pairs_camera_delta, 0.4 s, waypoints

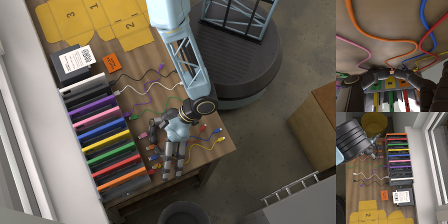R -48 118 1341, -56 58 59, 40 81 -42, 8, tips 0 -17 158, 30 126 155, 0 15 160, -30 127 155. Camera 2052, 0 -34 -94

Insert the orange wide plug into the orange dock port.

position x=+6 y=-7 z=-29 rotation rx=+1.6 ry=-0.3 rz=+0.1 grip=-8 thumb thumb_x=+0 thumb_y=+18 thumb_z=-12 index index_x=+0 index_y=+0 index_z=+0 middle middle_x=+0 middle_y=-29 middle_z=-21 ring ring_x=+0 ring_y=+1 ring_z=+0
